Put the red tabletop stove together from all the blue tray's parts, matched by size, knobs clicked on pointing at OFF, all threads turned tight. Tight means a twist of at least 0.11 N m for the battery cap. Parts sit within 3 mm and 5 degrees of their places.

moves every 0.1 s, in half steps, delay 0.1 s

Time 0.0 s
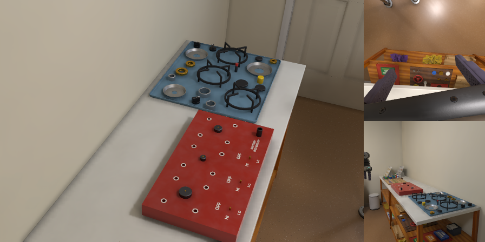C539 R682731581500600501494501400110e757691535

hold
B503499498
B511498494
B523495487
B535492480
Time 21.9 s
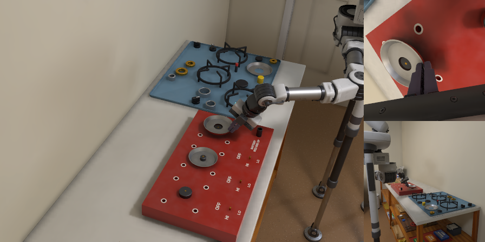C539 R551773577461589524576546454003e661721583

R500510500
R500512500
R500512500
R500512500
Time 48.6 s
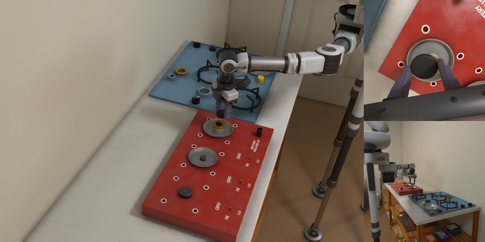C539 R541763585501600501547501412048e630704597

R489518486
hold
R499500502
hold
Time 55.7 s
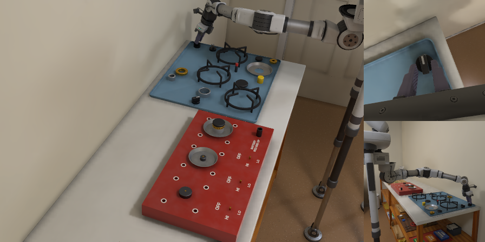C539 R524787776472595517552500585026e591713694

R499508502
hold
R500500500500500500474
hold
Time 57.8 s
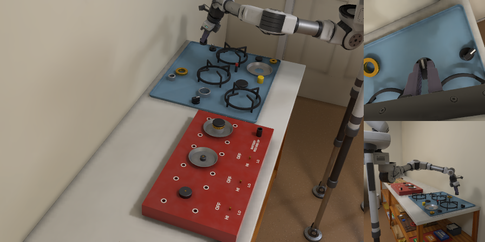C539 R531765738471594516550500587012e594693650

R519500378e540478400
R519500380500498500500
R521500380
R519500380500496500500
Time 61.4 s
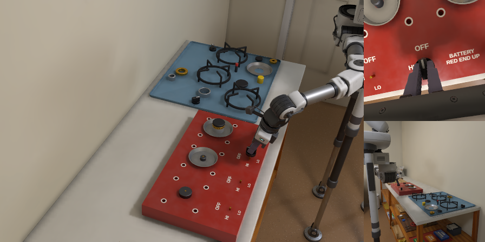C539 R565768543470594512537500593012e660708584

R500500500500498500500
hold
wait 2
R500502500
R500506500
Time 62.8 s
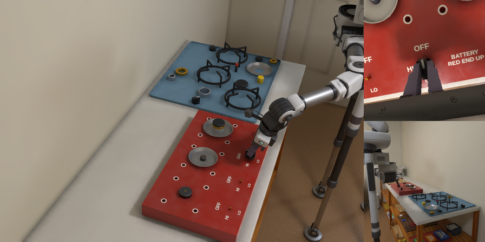C539 R565773543470595512536500593012e659711584

R500510500
R500510500
R500512500
R500516500
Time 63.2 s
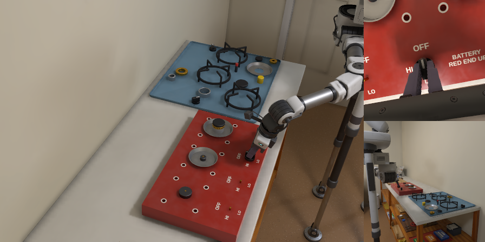C539 R565774543469594512536500593012e659711584

R500520500
R500526500
R500530500
R500534500
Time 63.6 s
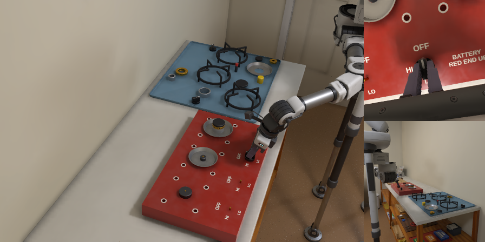C539 R565774543469594512537500593012e659712584

R500538500
R500542500
R500546500
R498504499
hold
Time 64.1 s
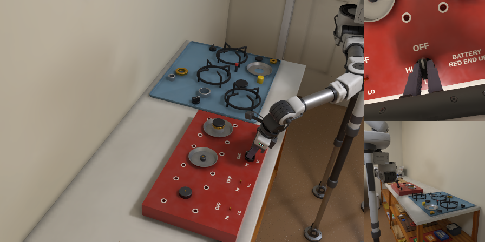C539 R565774543468594512537501593012e659712584

hold
R500504498
hold
hold
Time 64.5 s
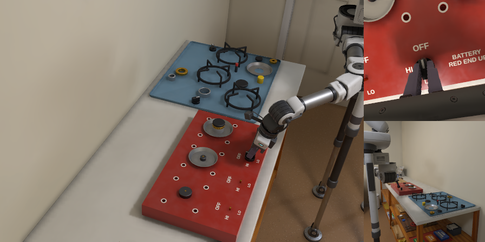C539 R565774543469594512537500593012e659712584

R500502500
R500498500
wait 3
R500498498500500500510
hold
hold
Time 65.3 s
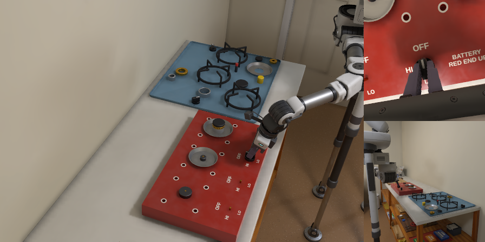C539 R565774543469594512537500593012e660712584

hold
R502498501
R506484501
R511468502
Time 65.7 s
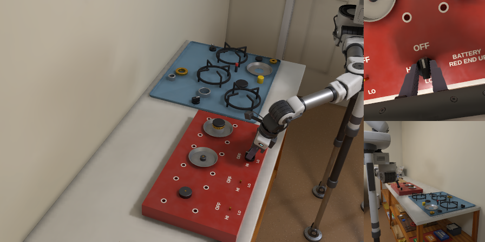C539 R565774543469594512537500593022e660711584

R512462518500502498500
R514470542499506496504
R512478575499510496500
R509484601499512496500
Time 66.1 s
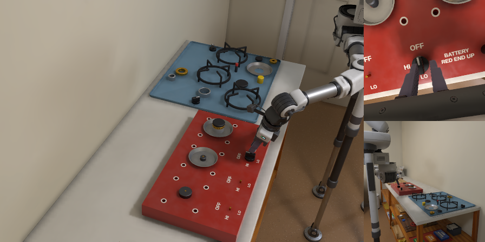C539 R568767549471595512539500592022e666706583

R509490615497514495500
R508496619497516495500
R506500622499518494500
R504500620499518494500
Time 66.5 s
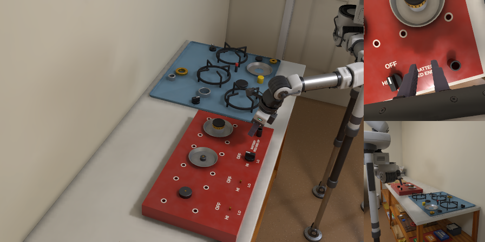C539 R569765571475596513548501588026e671700583

R504500620499518494500
R504502620497518495500
R504504620497518495500
R504502620496518493500
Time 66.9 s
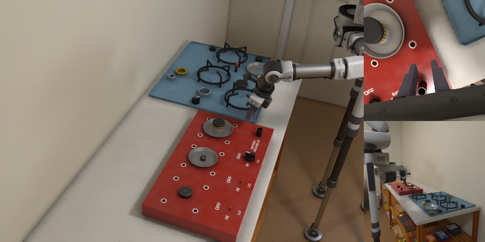C539 R569765595481597513558501581026e669696584

R506502620496518493500
R503502618497518495500
R503502618497520495500
R503502618497520495500
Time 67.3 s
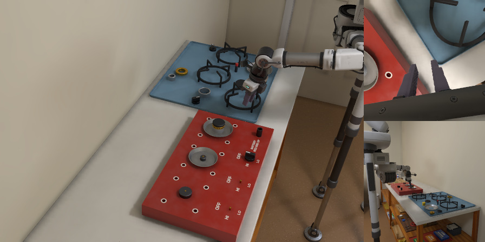C539 R570766619486598513568500573026e661692586

R505500618495520495500
R505502618495518495500
R503502618495518495500
R503502618495518495500
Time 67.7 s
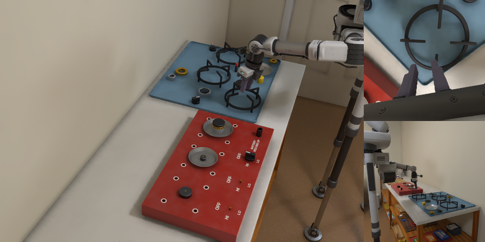C539 R570766643492599510577500564026e648688591

R503500618495520497500
R503500618495520497500
R503502616495518497500
R503502616495516497500
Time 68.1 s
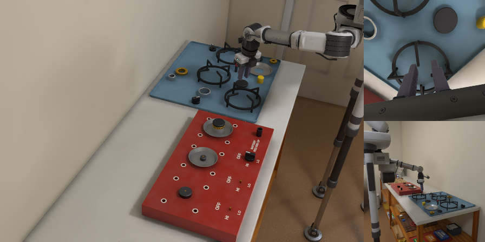C539 R571766667495600507585500553026e631686601

R503504616495516497500
R503504618495518497500
R503508618495516497500
R503512616495516497500
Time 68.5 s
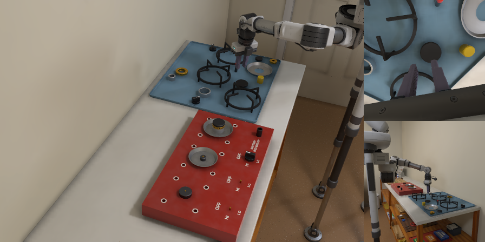C539 R571767691498600504591500542026e614685616

R501518611496514499500
R501524598496514499500
R502530569498510499500
R501530541
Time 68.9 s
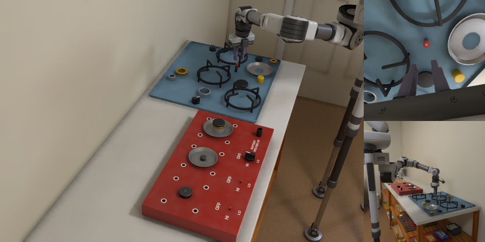C539 R571771712500600500594500533026e602688632

R500520516500502500500
hold
hold
hold
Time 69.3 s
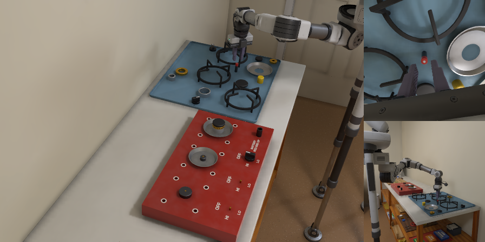C539 R571774715500600500595500532026e600690634

R500520500
R500540500
R500546500
R500534500
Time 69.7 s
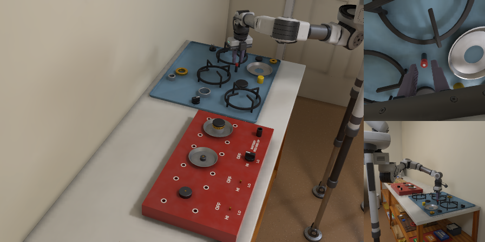C539 R571780715500600500595500532026e599693635

R500518500
hold
hold
R500500500500500500484
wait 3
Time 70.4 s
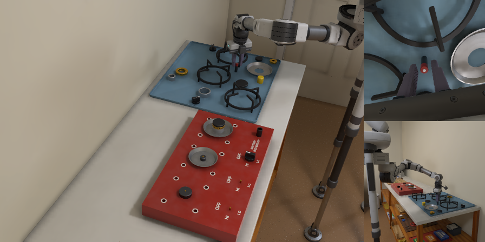C539 R571783715500600500595500532026e599694635

hold
hold
R500496500
R500480498500500500496
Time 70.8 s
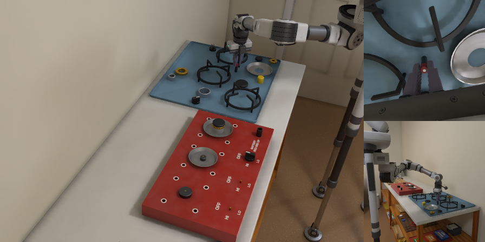C539 R571783715500600500595500532013e599694635

R500460492
R501448471
R502444448
R504450419
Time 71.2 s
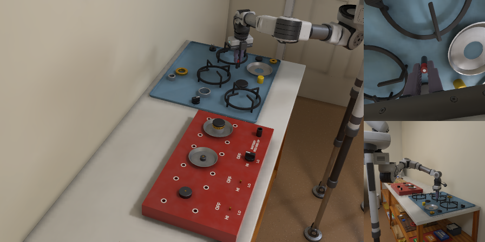C539 R571773710500600500595500532013e603689630

R505456398
R506466386e568508404
R505472384e572518405
R505480382
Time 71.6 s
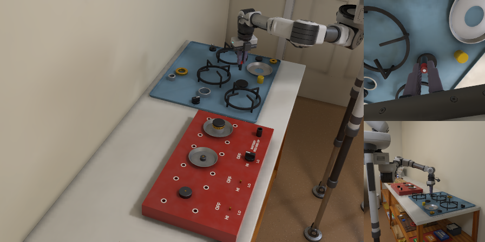C539 R573766689500600501595500532013e616688612

R503482382
R505482382
R505484382
R505486382
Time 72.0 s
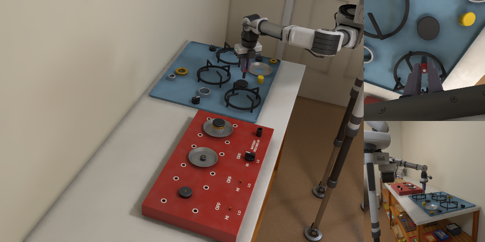C539 R574762665500600500595500532013e633687599

R505484382
R505484382
R505484380
R505486382
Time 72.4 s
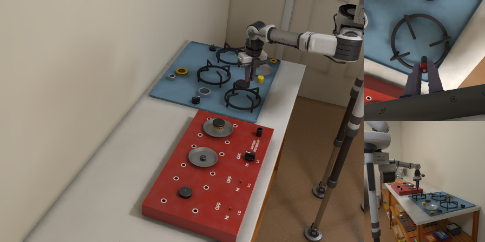C539 R575759641500600500595500532013e649688591

R505484382
R505484382
R503484382
R505486382
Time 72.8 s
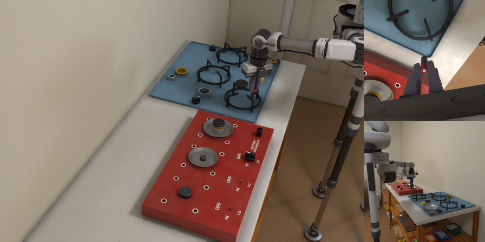C539 R577756617500600500595500532013e661689587

R505488382
R505490380
R505494382
R504502388
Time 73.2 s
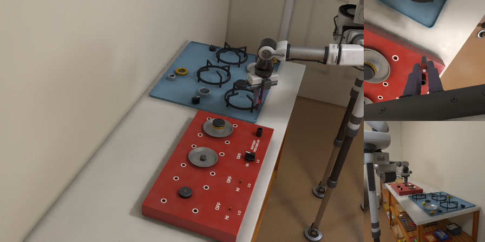C539 R578754593500600501595500532013e667691585

R505510398
R501520426
R500526457
R500518484
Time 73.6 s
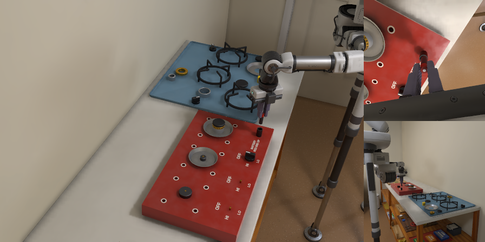C539 R579757578500600500595500532013e668694584

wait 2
R500500500
hold
R500502500
R498506500
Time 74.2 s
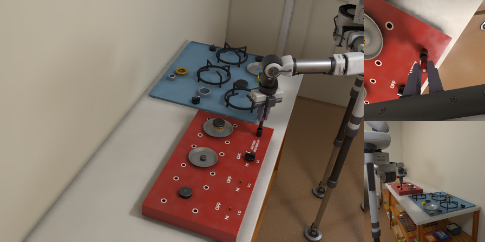C539 R579758577500600500595500532013e668695584

R498510500
R498510499
R500510500
R500510500
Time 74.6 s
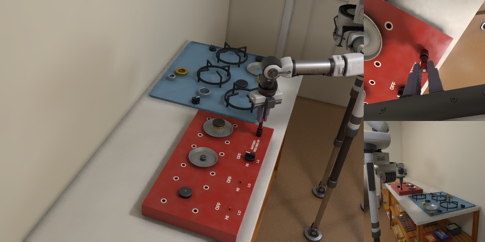C539 R579760577500600500595500532013e668696584

R500512500
R500512500
R500512500
R500510500
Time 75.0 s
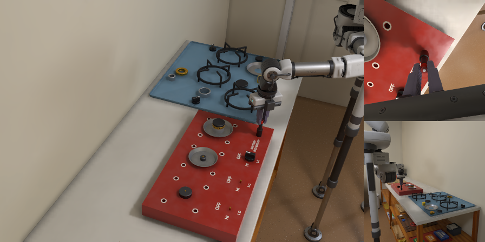C539 R579763577500600500595500532013e668697584

R500510500
R500510500
R500512500
R500512500
